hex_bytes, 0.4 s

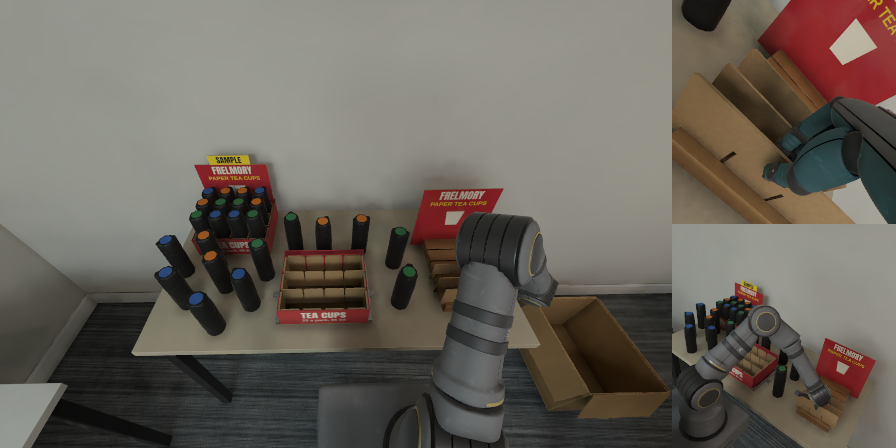R 404 693 410, -1 100 -1, -3 1 100, 0, tips 13 34 104, 17 44 105, 3 45 105. Base. Camera 1542, 0 71 70, 100 0 0

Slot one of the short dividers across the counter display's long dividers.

85E8063C57FC7FB7C9FFF800800800800800800800800800800800800
